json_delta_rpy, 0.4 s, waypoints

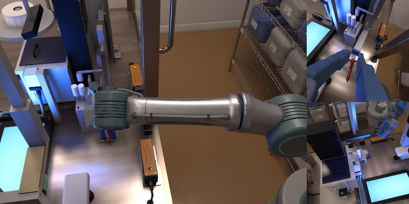R 720 -268 234, 12 -62 -77, -98 -17 -2, 22. Camera 660 264 848, -10 -67 -73, -99 14 0

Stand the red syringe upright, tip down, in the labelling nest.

{"arm": {"position": {"x": 27.5, "y": -61.5, "z": 51.3}, "rotation": {"roll": -25.4, "pitch": -6.9, "yaw": 6.7}, "grip": 0.14}}
